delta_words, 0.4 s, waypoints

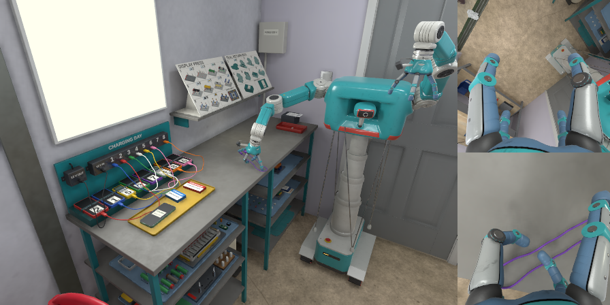R 110 720 1414, -18 96 20, 75 0 66, 22, tips 0 -17 111, 96 0 108, 0 18 111, -95 0 108. L 686 254 1042, -1 100 0, -83 -1 56, 126, tips 0 73 123, 73 0 123, 0 -73 123, -73 0 123. Base. Camera 741, -1 42 91, 100 2 0

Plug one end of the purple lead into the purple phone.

R left 2 up 27 away 12 tipnear 1 cw 1 tipright 1 open 51t500473512i500500500m500527512r499500500 L right 0m500500500 B500500500
